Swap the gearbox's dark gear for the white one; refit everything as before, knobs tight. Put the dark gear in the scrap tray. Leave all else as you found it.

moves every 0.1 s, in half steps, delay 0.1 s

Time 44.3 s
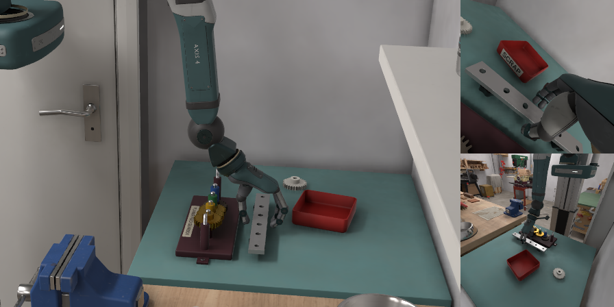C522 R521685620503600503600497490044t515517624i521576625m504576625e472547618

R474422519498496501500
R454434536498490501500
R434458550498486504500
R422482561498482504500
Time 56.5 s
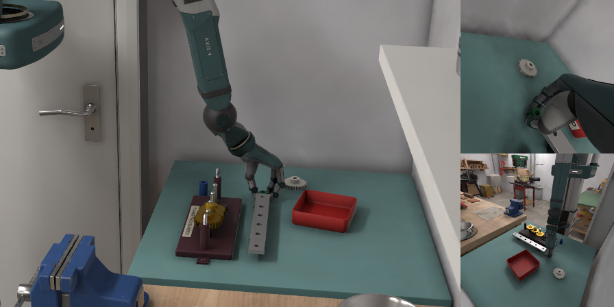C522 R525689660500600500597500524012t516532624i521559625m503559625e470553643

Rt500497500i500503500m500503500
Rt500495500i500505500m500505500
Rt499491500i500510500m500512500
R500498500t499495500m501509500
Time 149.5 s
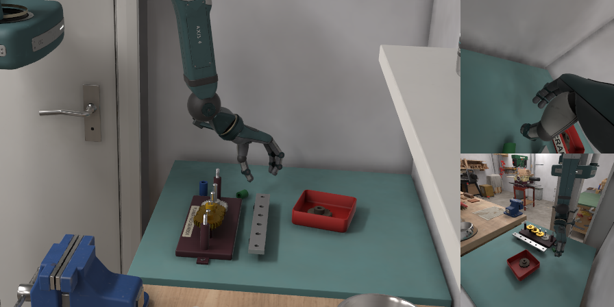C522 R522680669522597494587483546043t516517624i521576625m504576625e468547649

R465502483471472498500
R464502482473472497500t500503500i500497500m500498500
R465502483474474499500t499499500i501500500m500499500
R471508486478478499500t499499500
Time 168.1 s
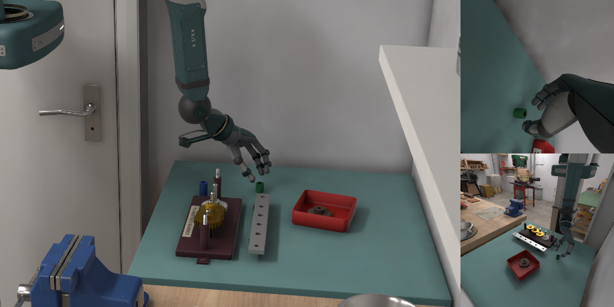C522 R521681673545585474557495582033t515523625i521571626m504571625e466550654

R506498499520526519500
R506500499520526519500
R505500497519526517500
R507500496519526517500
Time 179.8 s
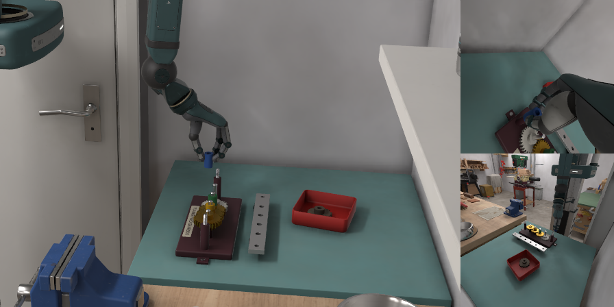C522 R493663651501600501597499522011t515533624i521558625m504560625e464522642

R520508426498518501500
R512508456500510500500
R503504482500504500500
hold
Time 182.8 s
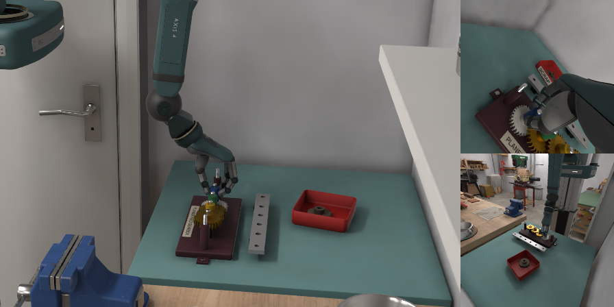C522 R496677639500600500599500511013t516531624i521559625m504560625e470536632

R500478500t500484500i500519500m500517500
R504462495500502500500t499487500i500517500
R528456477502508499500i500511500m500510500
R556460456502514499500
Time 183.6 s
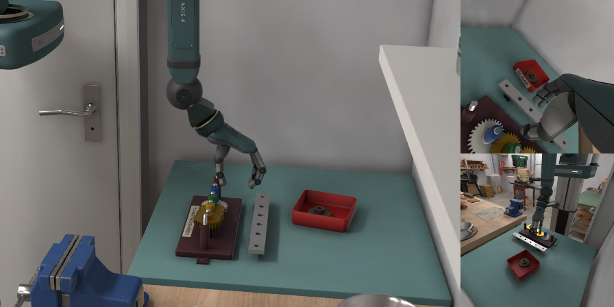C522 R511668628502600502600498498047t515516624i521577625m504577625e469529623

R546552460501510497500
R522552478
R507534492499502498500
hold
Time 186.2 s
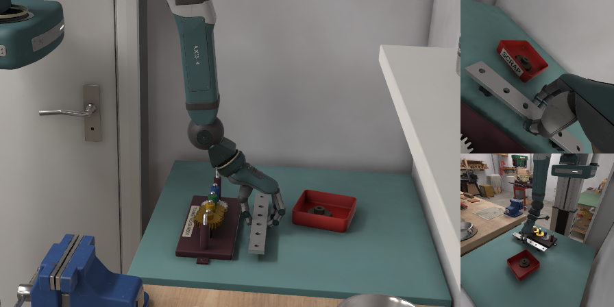C522 R521686620503600503599497490027t515525624i522566626m504567625e472548618

R499442498
R493424500
R483412503
R470412504
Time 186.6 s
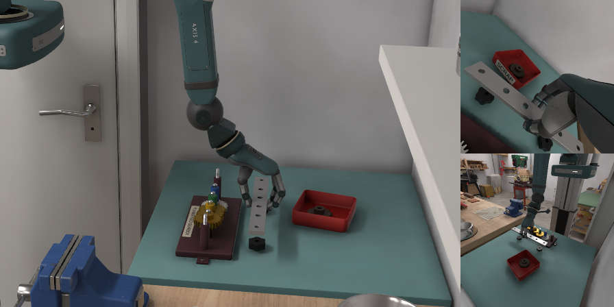C522 R520673619503600503599497490027t515525624i522566626m504567625e471537618

R447428505
R426450508
R413478509
R411500510
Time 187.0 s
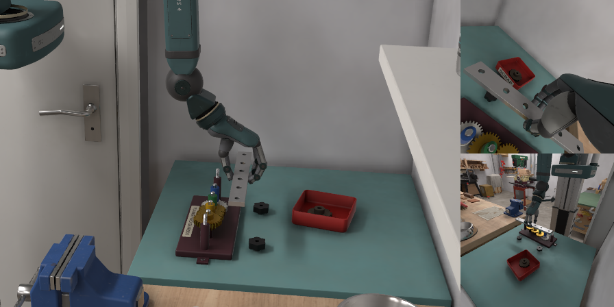C522 R508660621504600503599497490027t515525624i522566626m504567625e466522618

R431518508
R455526505
R478520501500500500500
hold
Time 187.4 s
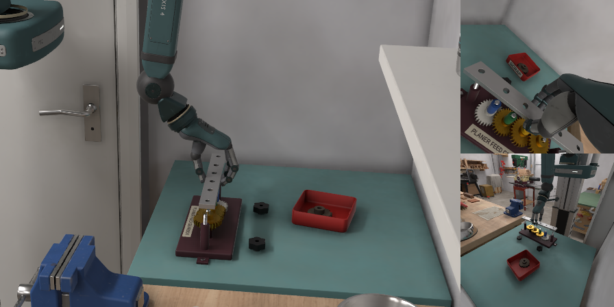C522 R495663622503600504600497491027t515525624i522566626m504567625e467523619

hold
hold
R503508501501500502500
R504518500502502503500
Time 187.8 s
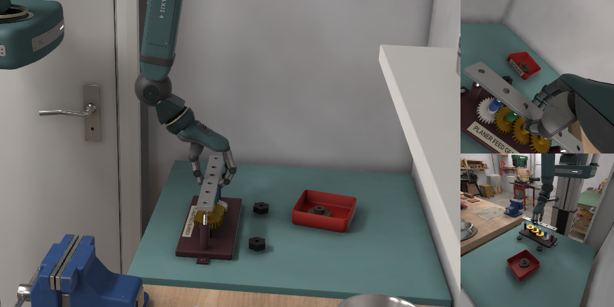C522 R495664622504600504600497491027t515525624i522566626m504567625e467524619

R503518498
R503512498
R500508500
R496508500
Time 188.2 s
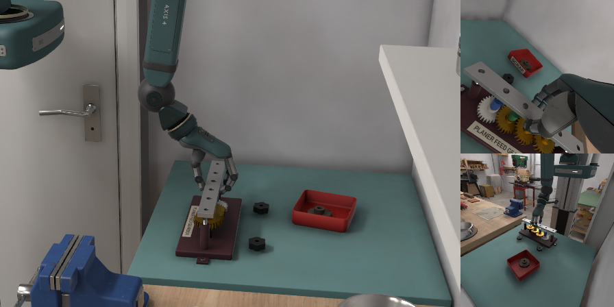C522 R495668622502600504599498490027t515525624i522566626m504567625e468527619

R497506499
R502506499
hold
hold
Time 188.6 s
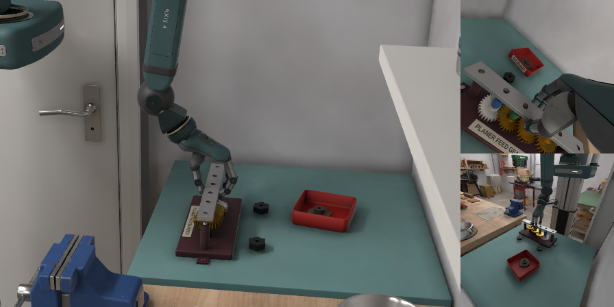C522 R495669622502600504599498490027t515525624i522566626m504567625e469529619

hold
R500506500
R500514500
R498518501
R498516501
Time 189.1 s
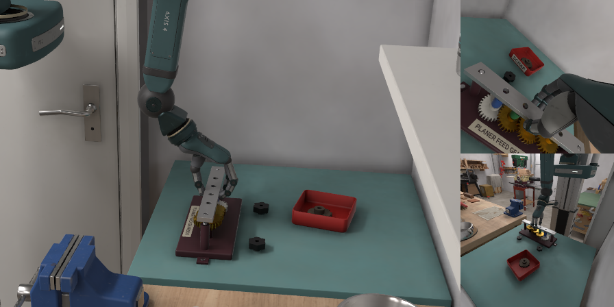C522 R495671622502600504599498490027t515525624i522566626m504567625e469531619

R500510500
hold
hold
Rt502514496i499491497m501495498
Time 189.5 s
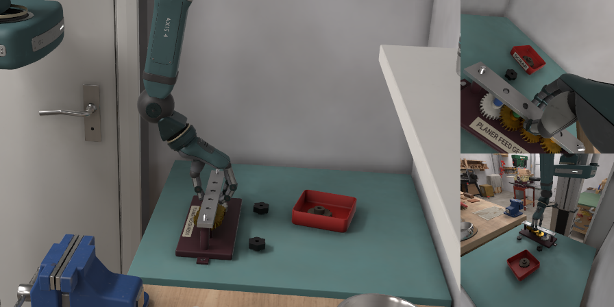C522 R495673622502600504599498490027t515525624i522566626m504567625e470533619

Rt501505499i500497499m500498499
Rt500499500i500501500m500501500
Rt500497500i500503500m500503500
Rt500496500i500505500m500505500
Rt500490500i500513500m500510500
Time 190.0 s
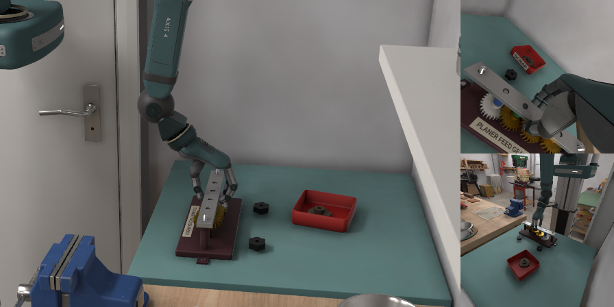C522 R495673622502600504599498490031t515522624i521568626m504569625e470533619

Rt500493500i500510500
Rt500496500i500505500
hold
hold
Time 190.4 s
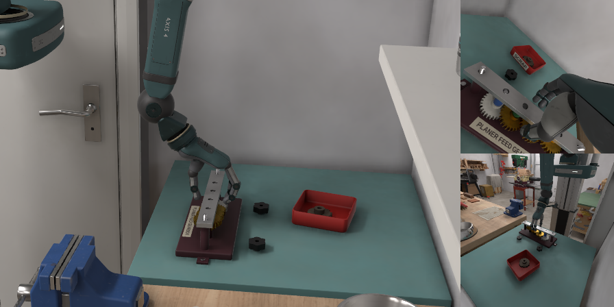C522 R495673622502600504599498490049t515515624i522579626m504579625e470533619

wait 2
R500494500
R500476500
R504460502
R528458521500492500500
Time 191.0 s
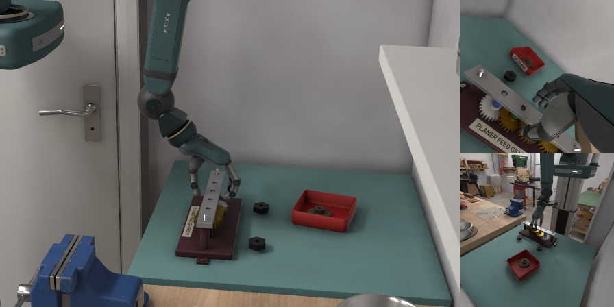C522 R495670622502600504599498490049t515515624i522579626m504579625e470531619

R556468541498486501500
R576484556497482502500
R581496560497482502500
R578512559496482500500
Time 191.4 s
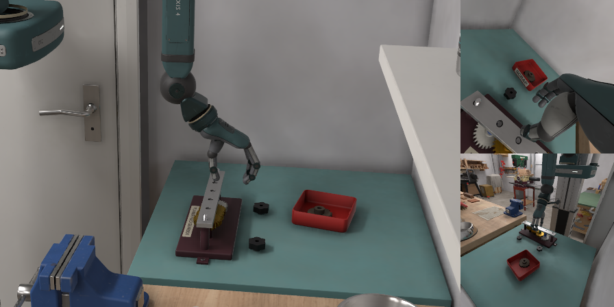C522 R507665630501600503600499500049t515515624i522579626m504579625e468525624

R571526556497484499500
R558550545497488499500
R542570533498492501500
R524570521
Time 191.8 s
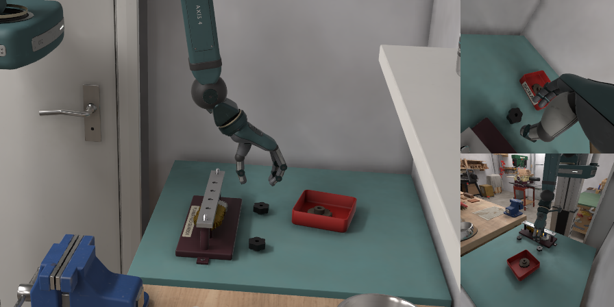C522 R521672641500600500599500510049t515515624i522579626m504579625e470532631

R509556508499498498500
R501532502
hold
hold
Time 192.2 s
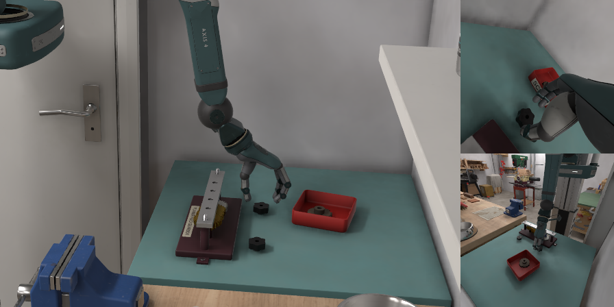C522 R523682642500600500599500512049t515515624i522579626m504579625e472545632

hold
R500514500500500500500t500507500i500494500m500495500
R498528501
R497534502i500494500m500495500
R498528501t500504500i500494500m500495500
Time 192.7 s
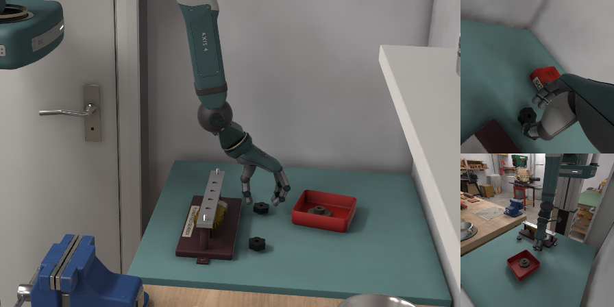C522 R523685643500600500599500512040t515519624i521574626m504575625e472547633

R497518499t500504500i500494500m500495500
Rt500504500i500493500m500495500
Rt500499500i500499500m500495500
Rt501504499i499496499m500499500
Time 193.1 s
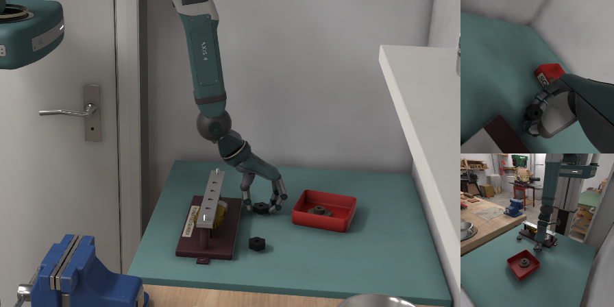C522 R523689643500600500599500512032t515522625i522568626m504570625e472551633

Rt501512498i499493498m500499499
Rt501516496i499491497m500498498
Rt501515497
Rt501515497i500490498m500495499
Ri500489497
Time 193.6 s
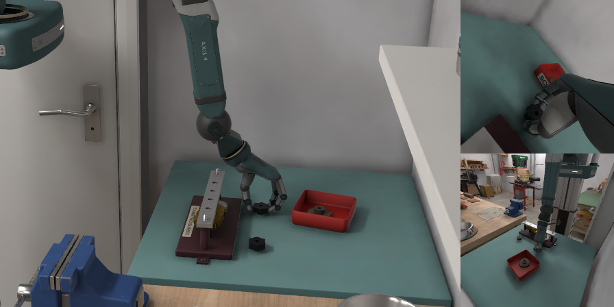C522 R523689643500600500599500512030t515524624i521568625m504569625e472551633

hold
Rt501515496i499489497
R500498500t502516496
R500484500i499489497
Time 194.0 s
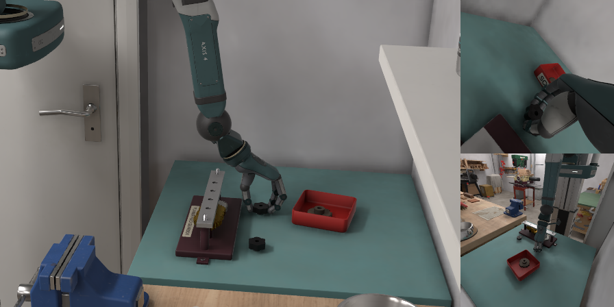C522 R523689643500600500599500512029t515524624i522567625m504569625e472551633

R500468500t502517496m501495498
R500444500
R497426502
R487412505500498500500
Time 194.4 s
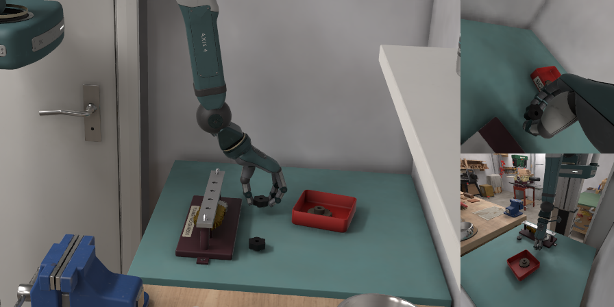C522 R523683643500600500599500512029t515524624i521567625m504569625e472545633

R473412509
R453424515500496500500
R435444524500492500500
R422470529499490503500
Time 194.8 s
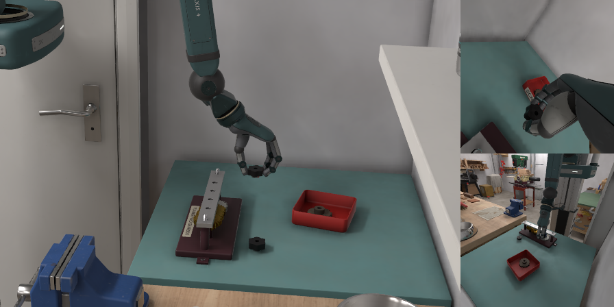C522 R517665644501600500599499514029t515524624i521567625m504569625e468527634

R416492530499490503500
R427506526501492502500
R446510519500494500500
R472508511500496500500
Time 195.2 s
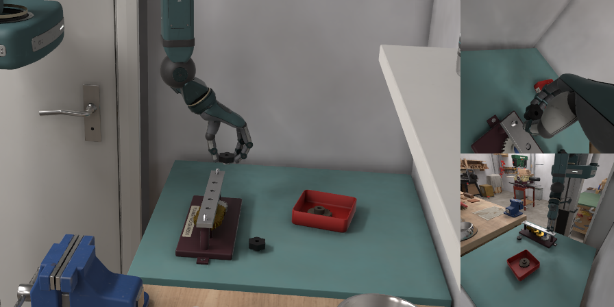C522 R501661650500600500598500520029t515524624i521567625m504569625e465521638

hold
hold
hold
R501510502
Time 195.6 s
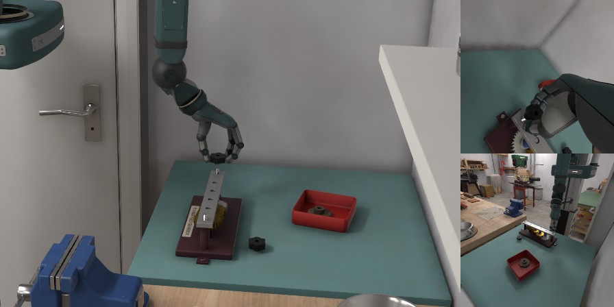C522 R497663651500600500598500522029t515524624i521567625m504569625e465522640

R501520502
R501522502
R501516502
R500514500
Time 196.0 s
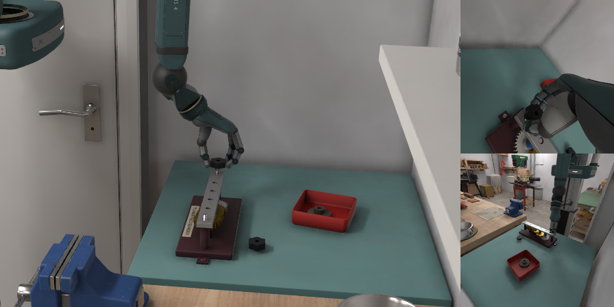C522 R498666652500600500597500522029t515524624i521567625m504569625e466525640

R500514500
hold
hold
R502504499505508504500
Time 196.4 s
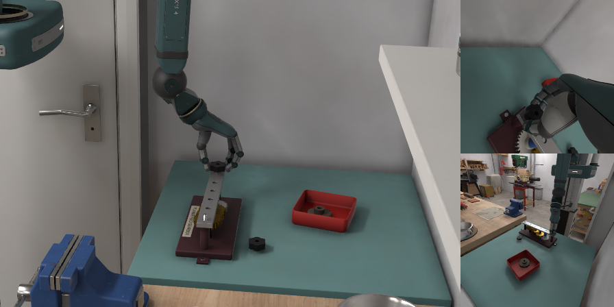C522 R497668652500600500597500522029t515524624i521567625m504569625e466527641

R501504497511518507500
R502502496516524507500
R502504496516528507500
R502504496518528508500
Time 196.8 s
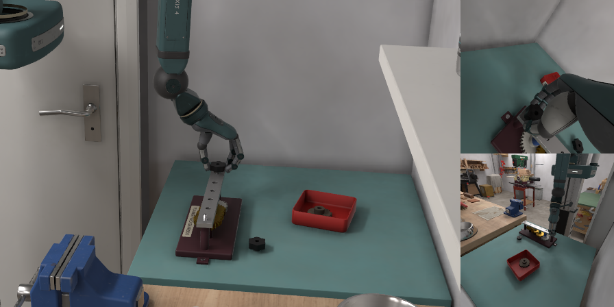C522 R498668652497600509600502510029t514523624i522567625m504568625e467527640

R500504496518528508500
R500504496517528506500
R500504496517528506500
R500504496516528504500
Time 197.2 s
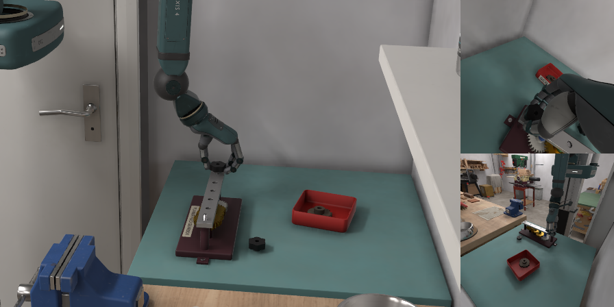C522 R498668651496598522599507490029t514523624i522566625m504568624e467528639

R498504497516524504500
hold
R500502500504506502500
hold
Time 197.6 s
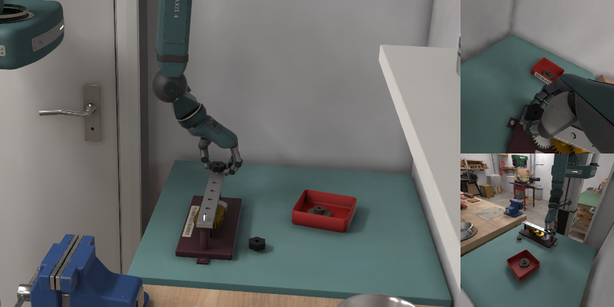C522 R498668651497595530597510478029t514523624i522566625m504568624e467528638

hold
R511502512495490499500t503513497i499492498m500497499
R524500521489480497500t501504499i500497499m500499500
R536498523488476495500t501500500i500502500m500501500
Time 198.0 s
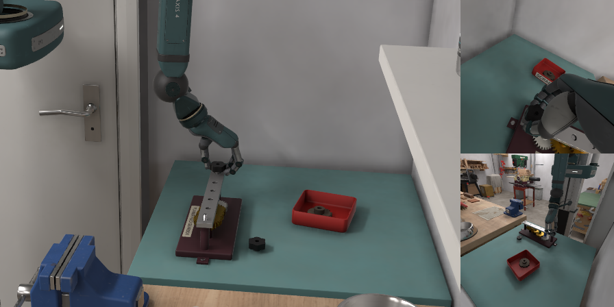C522 R499668652496596528598509482029t513522624i521564625m504568624e467528638

R544498516487478494500t500499500i501507501m500504500
R540498505487480494500t498500499i500508501m500507500
R534496494487482494500t497502499i500510500m500506500
R527496487485482495500t493506499m500504501
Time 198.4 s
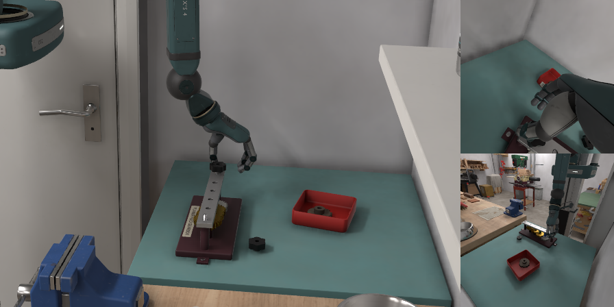C522 R505668655496598518600505496047t522510625i522570625m504573624e467529640

R520498486485482495500t489510499m500502501
R509498483485482495500t485511500
R493502481486480496500t482504500m500501500
R480504489486480496500t482497500
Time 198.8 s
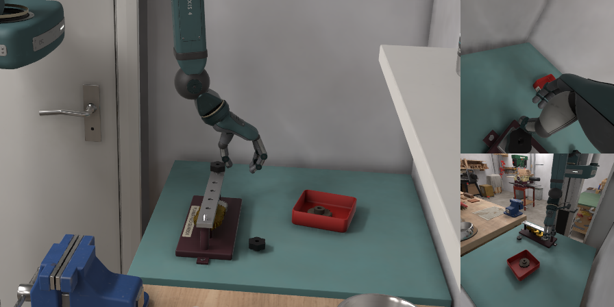C522 R510667650498600508600501507035t522526623i522576625m504576625e467528638

R473504497486480496500t486492500
R472502500491486496500t491490500
R471502503496492498500t498489501
R473502506500496500500t502490501
